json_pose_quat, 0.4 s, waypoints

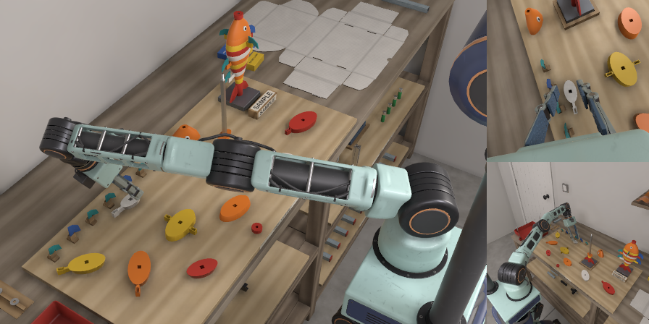R 671 124 73, -7 -47 -88, -99 15 -1, 45. Base. Camera -76 821 1121, 37 -61 -70, -85 -52 0
{"arm": {"position": [0.671, 0.124, 0.073], "rotation": [0.183, 0.630, -0.737, 0.160], "gripper": 0.045}, "base": [0.000, 0.000, 0.000]}

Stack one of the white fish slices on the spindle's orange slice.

{"arm": {"position": [0.671, 0.124, 0.045], "rotation": [0.182, 0.630, -0.737, 0.160]}}
